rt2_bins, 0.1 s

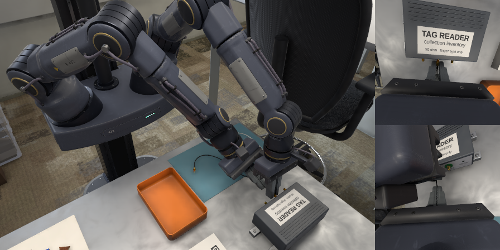R 575 182 41, 62 31 -72, 0 -92 -39, 1. L 613 184 45, 17 -7 -98, 0 -100 7, 7. Base. Camera 835 -236 662, -62 42 -66, 58 82 -2

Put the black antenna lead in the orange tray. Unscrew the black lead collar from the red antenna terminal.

0 128 128 128 128 128 128 255 127 128 127 99 128 128 254 128 128 128
